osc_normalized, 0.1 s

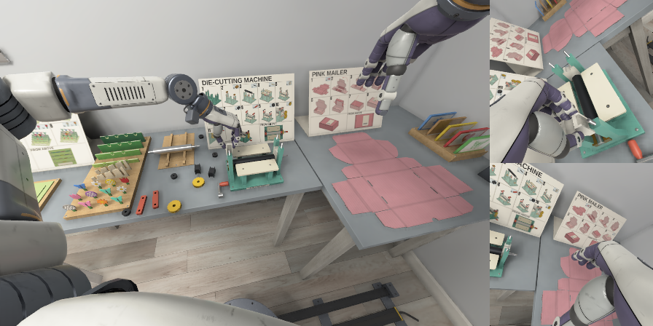R 481 -138 404, 0 0 -100, 100 0 0, 96, tips 15 -12 123, 21 106 124, 4 106 125, -13 107 122, -28 104 102. L 547 170 166, 0 -3 -100, -47 88 -3, 16, tips 14 -30 124, 21 -60 126, 4 -62 125, -11 -63 121, -27 -70 110. Base. Camera 128 17 540, 67 16 -72, 23 -97 0

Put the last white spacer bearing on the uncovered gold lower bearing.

[0.000, 0.000, 0.000, 0.000, 0.000, 0.000, -1.00, 0.000, 0.000, 0.000, 0.000, 0.000, 0.000, 0.000, 0.000, 0.000, 0.000, 0.000, 0.000, 0.000, 0.000, 0.000, 0.001, 0.002, -0.063, 0.010, 0.013, 0.000, 0.97, 0.000, 0.000, 0.000, 0.000, 0.000, 0.000, 0.000, 0.000, 0.000, 0.000, 0.000, 0.000, 0.000, 0.000, 0.000, 0.000, 0.000, 0.000]
